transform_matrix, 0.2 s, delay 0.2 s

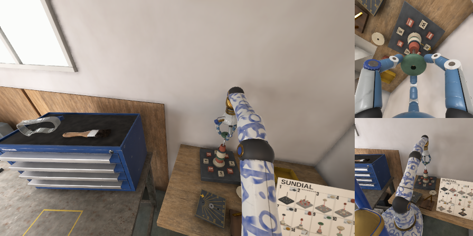R 655 22 292, -1 -2 -100, 99 12 -1, 52, tips 0 -34 146, 29 16 146, -30 16 146. Base. Camera 28 172 771, 82 19 -53, 23 -97 0
matrix: -0.119 0.993 -0.006 0.655 0.993 0.119 -0.023 0.022 -0.022 -0.009 -1.000 0.292; gripper: 0.052; thumb: 0.000 -0.034 0.146; index: 0.029 0.016 0.146; middle: -0.030 0.016 0.146
base: 0.000 0.000 0.000

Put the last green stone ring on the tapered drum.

matrix: -0.120 0.993 -0.004 0.656 0.993 0.120 -0.021 0.022 -0.020 -0.007 -1.000 0.261; gripper: 0.037; thumb: 0.000 -0.022 0.142; index: 0.016 0.008 0.141; middle: -0.016 0.007 0.141
